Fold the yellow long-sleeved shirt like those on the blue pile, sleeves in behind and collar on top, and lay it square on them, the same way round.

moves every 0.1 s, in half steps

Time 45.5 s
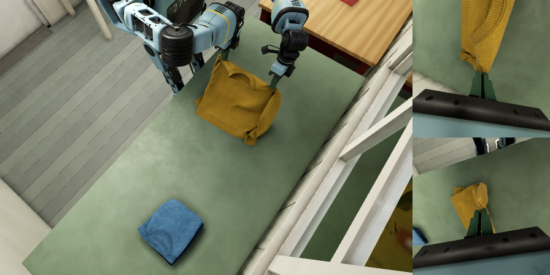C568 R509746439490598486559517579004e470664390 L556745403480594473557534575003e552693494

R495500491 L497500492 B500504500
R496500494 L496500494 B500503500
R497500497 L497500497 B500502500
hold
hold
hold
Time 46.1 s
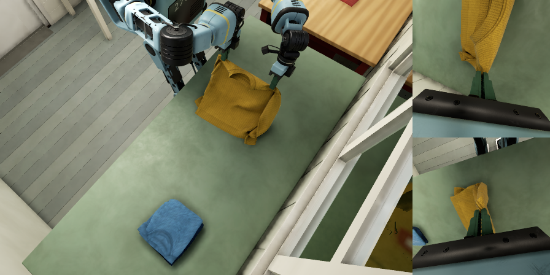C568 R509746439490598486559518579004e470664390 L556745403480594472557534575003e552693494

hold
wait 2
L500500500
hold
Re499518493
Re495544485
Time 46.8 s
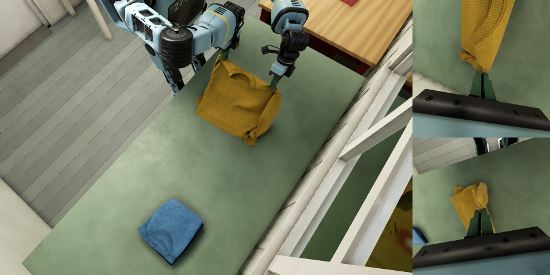C568 R509746439490598486559518579004e469666389 L556746403480594472557534575003e552693494

Re494560482
Re494564484
Re495564487
Re495564491
R501500498e495564496
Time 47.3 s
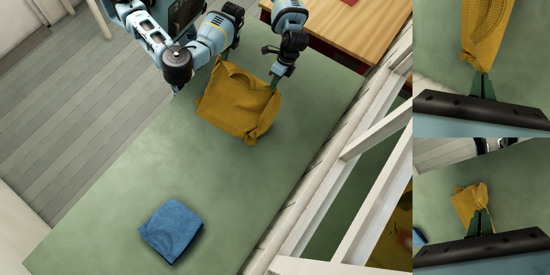C568 R509746439490598486559517579004e468683385 L556746403480594472557534575003e552693494

Re494562498
R505506504 L503506503
R509514510 L507514509499500502500
R513518516500502500500 L512518514
R514520519 L513522516
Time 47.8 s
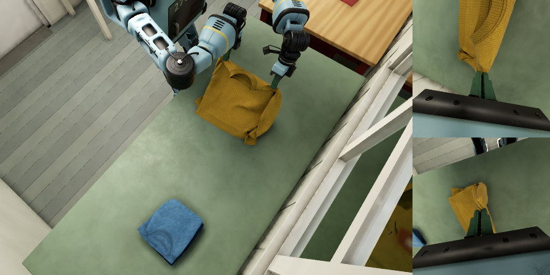C568 R511748440489598486560518578004e469693387 L558748405479594472557535575003e554695495

R516520520 L512522518
R516522520 L516522520499500502500
R515524521 L517524522
R516526524 L516526524497500501500
R520528525 L518528525
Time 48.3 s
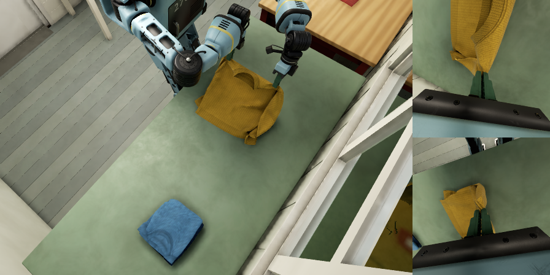C568 R516755447489598486560518578004e475696392 L562755411478593471556536574003e558699502

R520528525 L520528525497500501500
R520528525 L520530525497502503500
R521530528 L522530526
R522530531 L521530528497500501500
R522530531 L522530531497500501500
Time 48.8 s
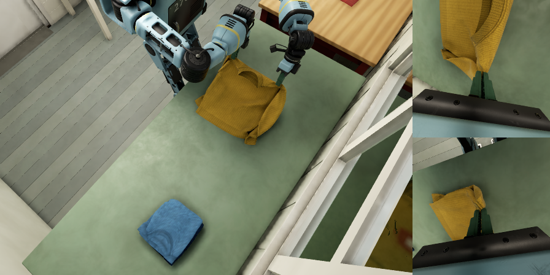C568 R521764454489598486560518578004e481702399 L568764418477592469556539573003e563704509

R520532530 L522532531497500503500
R523532529 L523532529497500503500
R523532529e521512533 L525532530497500503500
R524532531e520510534 L523532529497500503500
R524530531 L523530529497500503500
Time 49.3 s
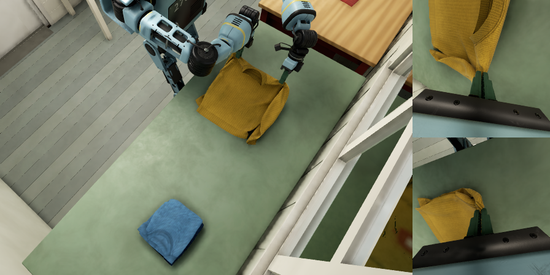C568 R528773463489598486560518578004e487706409 L574772426474590466555543572003e566710517

R522530531 L524530531497500503500
R520532530 L522532531496500505500
R523530529 L523530529494500504500
R523528529e508526538 L522528526494500504500
R521526528 L521528528495500502500
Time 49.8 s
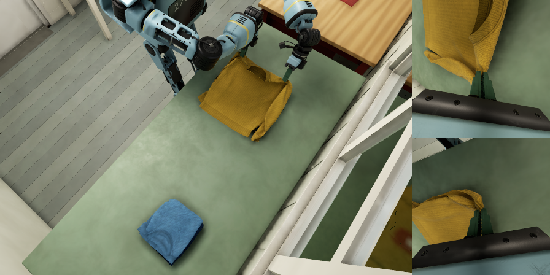C568 R534781471489598486560518578004e491712419 L581781435471588462553548570003e567715524

R519526527 L520526525495500502500
R519526527 L520526525
R517526527 L521524524499500502500
R516524524 L518522520
R515522521 L516522520
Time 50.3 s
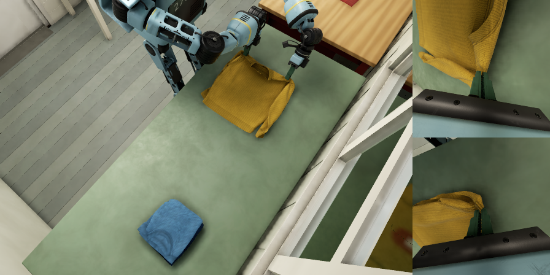C568 R539788478489598486560518578004e493716430 L586788441470587461552550569003e566718528

R513520521 L517520518
R512518518 L515518515
R510516517 L514516514
R506510511 L509512510
hold
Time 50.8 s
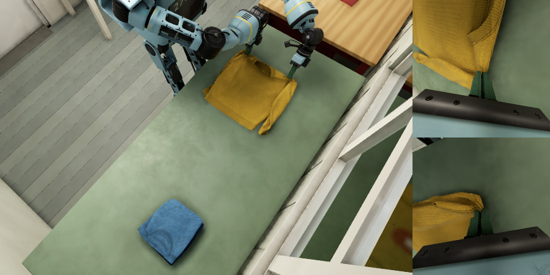C568 R541792482490598486560518578004e494718437 L589792445470587461552550569003e566720528

hold
R500500500502500501500
hold
R500500500500500500510 L500500500498500499510
R499500502500500500506 L500500500500500500507
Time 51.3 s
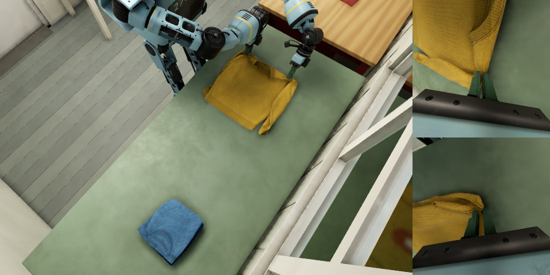C568 R541792482489598486559517578014e494718437 L589792445470587460553550569012e566720528

R500500500503500499509 L502498501503498499513
L501496498505498498500
R501500498503500497519 L500498500505498498513
L500500500504496500500
R500500500503500499500 L502500501504496500500
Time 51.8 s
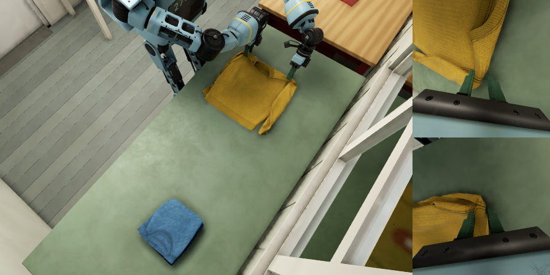C568 R541792482491599489560514579030e493719435 L589791445472588463551547572030e566719528

R502498505506500496500 L503498503506496496500
R506498511509502493503 L509498510512496492503
R511498515509502493500 L513496516515494491500
R513498516510500491500 L512496518515494491500
R515498517512500492500 L514498519514494493500
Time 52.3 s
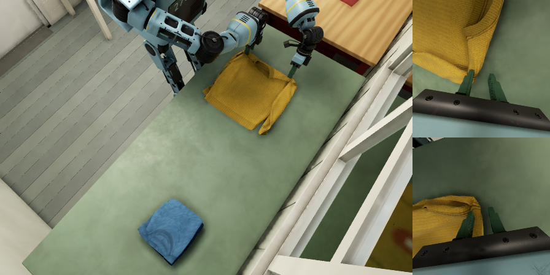C568 R544791485498600497561504579033e492720433 L592791448480594472550534579033e568716528

R513496516512500492500 L515498517514494493500
R511496515510500491500e499498491 L513498516516494492500
R511496515510500491505 L510498517516492492505
R513490516512500492500 L512490518515492491500
R515478517512500492500 L517480522515492491507
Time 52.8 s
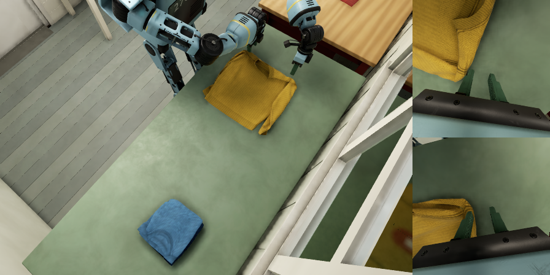C568 R547789490505600508560490579038e492720431 L596789453489598485547518587033e569713528

R515470517510500491500 L519472523515492491500
R515468517510500491500 L517470522512492492500
R504462506507498494500 L510464517511490494500
R489452489500492500503 L505452509509486495500
R481444477495490502500 L499444502506486496500
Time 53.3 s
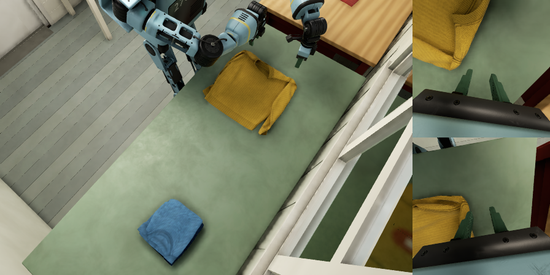C568 R548778491509599513557484581041e491717427 L599778457497600494538507592040e572706530

R479444476495488502500e502464468 L496444500505486498500
R479446476495488502500e502462468 L497444503505486498500
R480444475495488502500 L497444503505484498500
R479444476495488502500 L497444501505484498500
R479444476494490504500 L497444501503486497500
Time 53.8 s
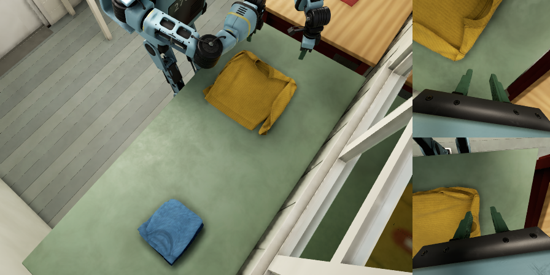C568 R542762484506599509548489587041e492708418 L598762458500600499524501597040e574698531

R485460483497492503500 L497458501503490499500
R494484493
R499498497
hold
R500500500 L500498500501500498504
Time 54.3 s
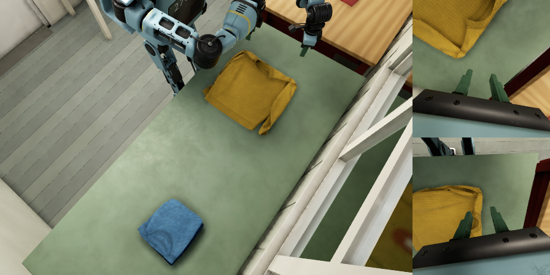C568 R541759482505600508546490588041e491705416 L598759458500600500521500598040e575695532

R492500494498496499500 L494500498501496498500
R480498485497490501500 L484502496500492500506
R471498477497484501500 L475506492500486500500
R466496473497482501497 L472506490500482500507
R463496469497480501500 L467506491500482500500
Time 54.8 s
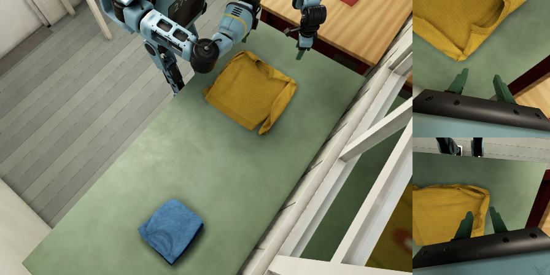C568 R534758477504600506534493594038e488704411 L592760456500600500510500600057e575696531

R460498466497478501500 L465508490500480500507
R456498465497476501500e474488459 L463510489500478500500
R455498462497474501500 L463512489500478500508
R455498462496472500500 L462512488500476500500
R453500461496472500500 L459516489500474500509
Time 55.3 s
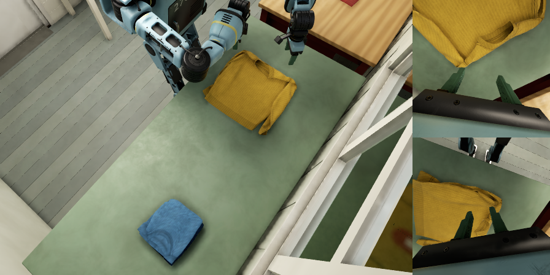C568 R522757467502600504510496599038e481702400 L582763453500600500488500599078e574698530

R455498457495472502500 L459516489500474500500
R457498456495470502497 L461516490500474500506
R459500457496470500500 L459518489500472500500
R459500457497470501500 L458522491500472500506
R462502456497468501500 L458524491500472500500
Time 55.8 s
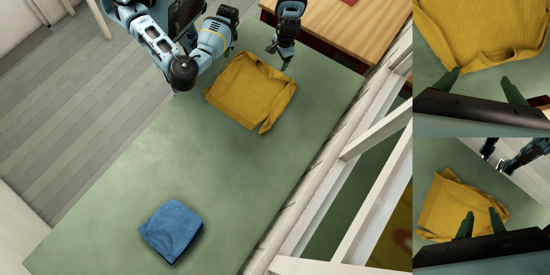C568 R510757455501600501481500598035e471700389 L570768451501600500462500593093e572701527

R465502455497468501500 L460524492500472500506
R468506457497468501500e459486468 L457526493500472500500
R467512458500468500500e456488471 L459528494500472500505e492512488
R469514461500468500500 L462530493500472500500
R470518462500468500500 L466532493498474499505
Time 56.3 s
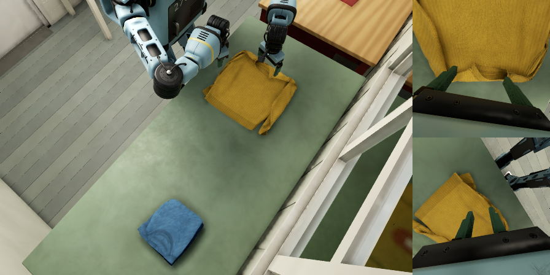C568 R502759444500600500455501589035e458697381 L560775449500600500441500581104e570705524

R474522463500470500500 L469534496500476500500
R475522466500472500500 L473532497500476500500
R476522469500474500500 L476532496500478500500
R477524471500474500500 L479532498500484500500
R478524474500476500500 L483534499500488500500
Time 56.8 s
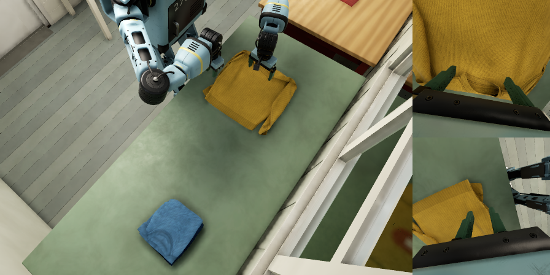C568 R494766434500600500431500572035e447698376 L552785448500600501425500566109e567711521

R481522477500478500500 L485534500500490500500
R484520480500480500500 L487532499498492499500
R486518481500484500500 L489530500498494499500
R492512488500488500500 L494520500500496500500
L498508499
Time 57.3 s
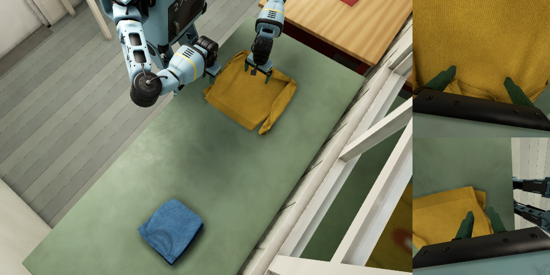C568 R491771430500600500420500560035e440699374 L550792448501600500421500561109e565716520

R500500500
R500500500
hold
L504502506
L510504513499498502500
L512504518
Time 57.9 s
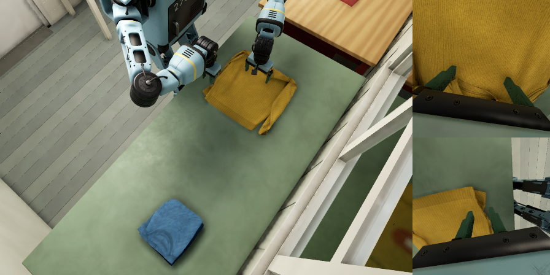C568 R491771429500600500420500561035e440699374 L550792449500600500421500561109e565716522

L512504518
L514504519
L516502520
L517500522
L517500522
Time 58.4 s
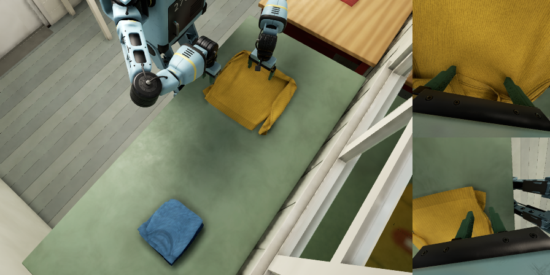C568 R491771430500600500420500561035e440699374 L555793455500600500420500560109e568716527

L515500521
L517500522
L517500522
L517500522
L515500521
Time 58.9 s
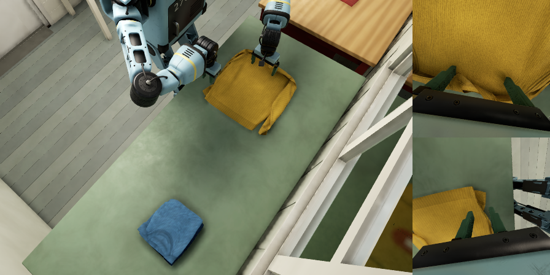C568 R491771430500600500420500561035e440699374 L559793461500600500420500560109e570715534

L515500521
L517500522
L517500522
L518500520
L518500520
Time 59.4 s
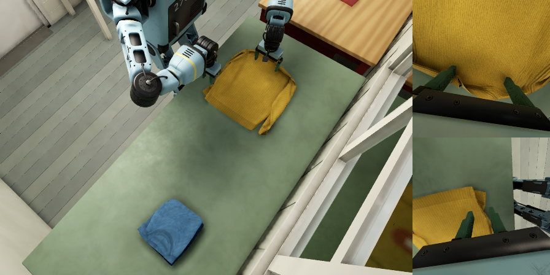C568 R491771430500600500420500561035e440699374 L564793467500600500420500560109e572714540

L515500521
L515500521
L517500522
L517500522
L515500521
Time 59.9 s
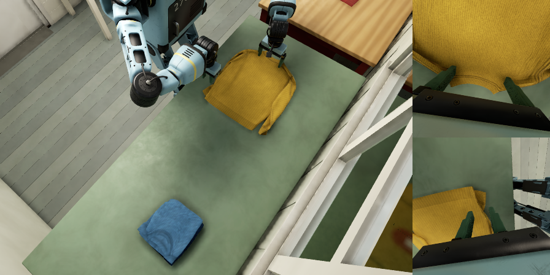C568 R491771430500600500420500561035e440699374 L568793472500600500420500560109e573713546

L517502522
L517502522
L517500522
L515500521
L515500521
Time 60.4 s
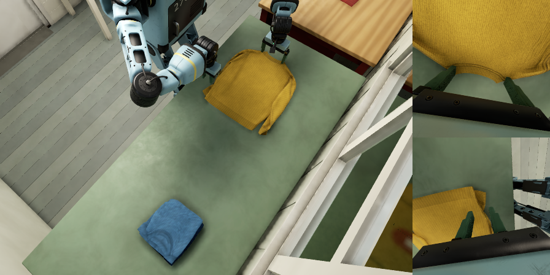C568 R491771430500600500420500561035e440699374 L573793478500600500420500560109e574712551

L515494521
L516486520
L515480517
L513478516500500500490
L508470516
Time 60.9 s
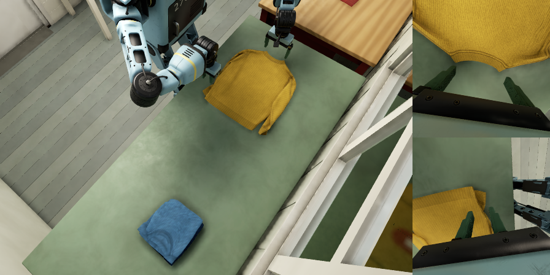C568 R491771430500600500420500561035e440699374 L577789484500600500420500560109e575709557

L500458511500500500480
L493450506
L491448505502500501489
L493446506e507470509
L491448505e506470511
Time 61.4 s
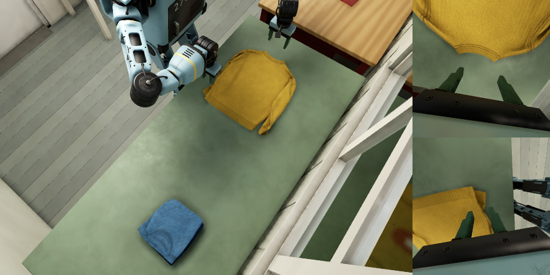C568 R491771430500600500420500561035e440699374 L576776486500600500420500560077e576703561

L494464504
L499482502
hold
hold
L496502498500500500496
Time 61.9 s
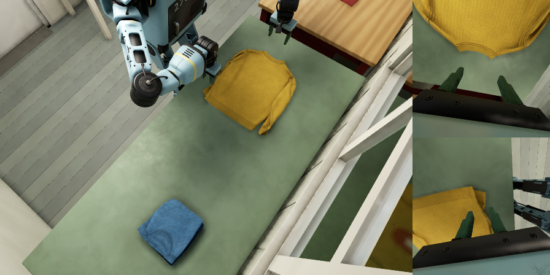C568 R491771430500600500420500561035e440699374 L575771487500600500420500560077e577700562

L484502498
L470502499500500500492
L460502497
L452502495500500500494
L446504495
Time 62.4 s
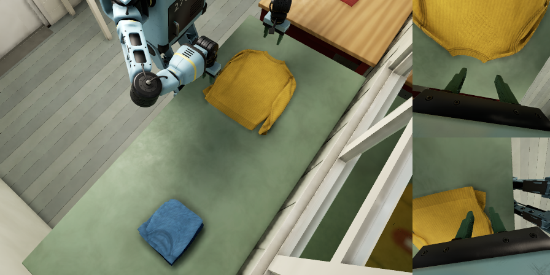C568 R491771430500600500420500561035e440699374 L568772486500600500420500560064e576701561

L444506494500500500493
L443508492
L440510493500500500495
L442512493
L443514492500500500495
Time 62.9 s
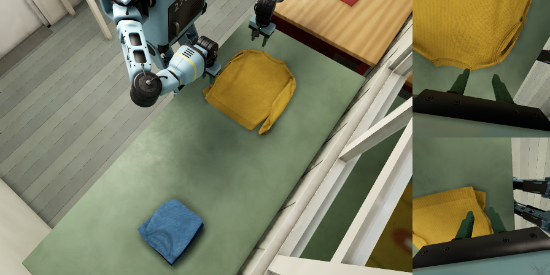C568 R491771430500600500420500561035e440699374 L550774484500600500420500560051e576705556

L446518490
L447522491500500500496
L451524493
L457524493e493516475
L464522494
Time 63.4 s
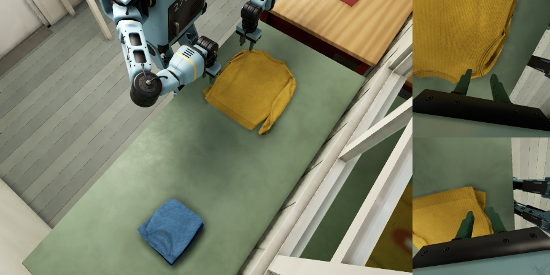C568 R491771430500600500420500561035e440699374 L537780482500600500420500560042e574711548

L470516494
L482512497
L494504500499500502497
hold
hold
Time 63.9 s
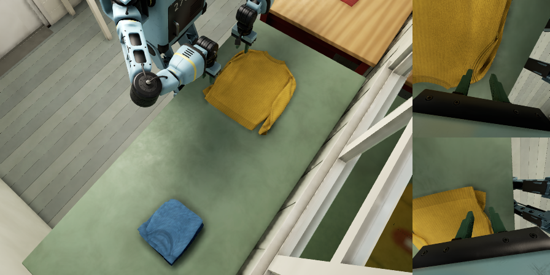C568 R491771430500600500420500561035e440699374 L532782481500600500420500560039e573713545

hold
hold
R499510497498500499500 L501504498499500497500
R500520496498500499503 L502508496
R500528494 L500512496499502497500
R499532491499500497500 L500514494497502497500
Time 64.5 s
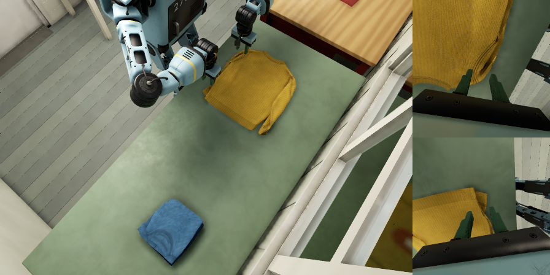C568 R491774429500600499420501561038e440701374 L532784480501600499420501560039e572714545

R499536491 L499514493497500497500
R499536491499500497500 L498514495497500497500
R499538491499500497500e499512502 L498516495497500497500
R499538491497500497503 L499516493497500497500
R501536492 L500514494497500497500
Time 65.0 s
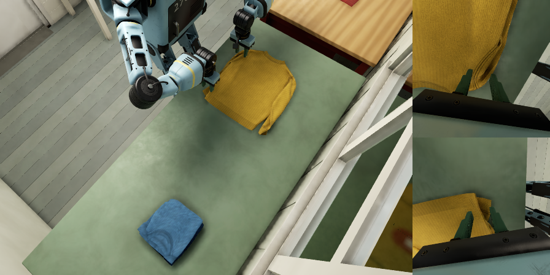C568 R491784426502600498421503561038e438706374 L532788479504600497421505561039e571717543

R500532494 L500512494498500495500
R499528493499500497500 L500512496497500497500
R500522496 L499510497
R499514497 L498506499499500497500
hold
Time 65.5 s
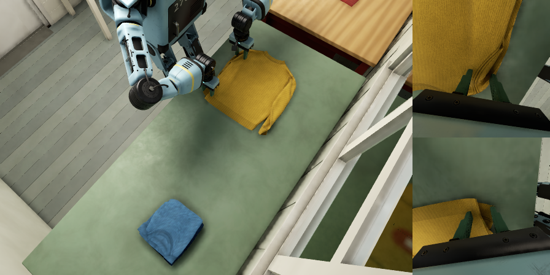C568 R491792425504600497420505560041e437709375 L532791478507600495421509561039e570719542

L500500500500500500500
hold
hold
R500502500 L501502498
R500504500 L501504498
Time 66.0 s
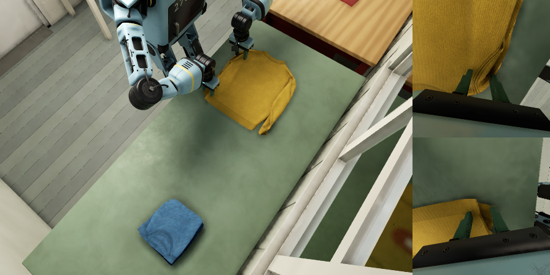C568 R491792424504600497420506560041e437709375 L532791477507600495421509560039e570719542

R500506500 L500506500
R500506500 L500506500
R500504500 L500506500
R500504500500500500497 L500506500
R500506500 L500506500
